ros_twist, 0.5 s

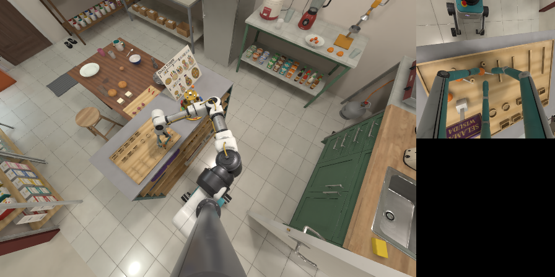R 539 -98 64, -9 33 -94, 58 78 22, 33, tips 0 -23 199, 20 11 200, -19 11 200. Base. Head -50 68. Camera 15 -52 1120, 24 -28 -93, -76 -65 0

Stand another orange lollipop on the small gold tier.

twist: {linear: {x: 0.002, y: -0.002, z: -0.066}, angular: {x: 0.00, y: 0.00, z: 0.02}}
gripper: {position: 0.033}
thumb: {thumb_x: 0.000, thumb_y: 0.000, thumb_z: 0.000}
index: {index_x: 0.000, index_y: 0.000, index_z: 0.000}
middle: {middle_x: 0.000, middle_y: 0.000, middle_z: 0.000}
cmd_vel: {linear: {x: 0.000, y: 0.000}, angular: {z: 0.000}}
head: {pan: 0.00, tilt: 0.00}
